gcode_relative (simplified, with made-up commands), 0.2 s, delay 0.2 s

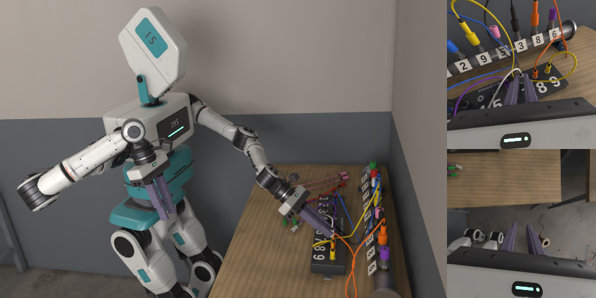R 335 -361 1049, 25 0 -97, 0 -100 0, 27. L 725 -63 870, 80 -6 -60, -8 -100 0, 12. Base. Camera 1005 -1170 1659, -46 80 -39, 89 45 -11

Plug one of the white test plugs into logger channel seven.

T2 G91 G1 X0.3 Y0.2 Z-6.2 A0.0 B0.0 C0.0 S0.2
